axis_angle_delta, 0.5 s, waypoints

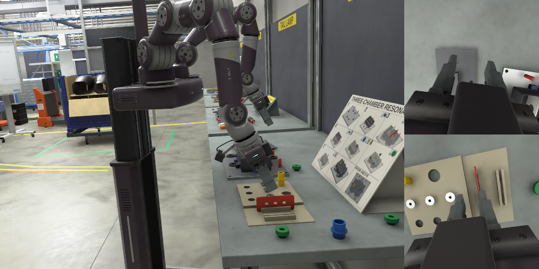R 424 -384 78, 40 10 -91, 21 -98 -2, 26. L 409 263 133, 41 8 -91, 20 -98 0, 50. Base. Camera 443 -1249 410, -22 95 -21, 98 21 -7

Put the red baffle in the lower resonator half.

right position: 0.1 -0.6 -0.2; rotation: -0.99 0.08 0.08 0.3
left position: 0.0 0.1 0.0
base: 0.0 0.0 0.0
